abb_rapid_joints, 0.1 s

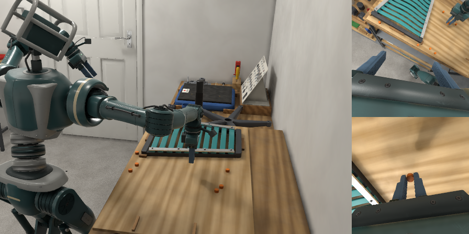R joints 79 107 -93 108 -92 77 77, 272 -544 890, -1 -1 -100, -97 -25 1, 17. L joints 109 30 -71 125 -82 72 -135, 323 -36 1160, 26 -54 -80, -86 -51 7, 110. Torso joints 380. Base. Camera -1011 -1003 1641, 85 36 -38, 40 -92 3
T_ROB_R: MoveAbsJ [79.3,106.7,-92.8,108.4,-91.6,77.0,77.3], vmax, fine, tool0;
T_ROB_R: g_MoveTo 16.9;
T_ROB_L: MoveAbsJ [109.4,29.5,-71.3,125.0,-81.7,72.3,-135.5], vmax, fine, tool0;
T_ROB_L: g_MoveTo 110.0;
Set_torso [380.0];
Set_base [0.0,0.0,0.0];

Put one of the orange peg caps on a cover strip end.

T_ROB_R: MoveAbsJ [78.8,98.8,-90.6,109.1,-92.5,78.7,85.9], vmax, fine, tool0;
T_ROB_R: g_MoveTo 0.3;
Set_base [0.2,0.1,0.0];
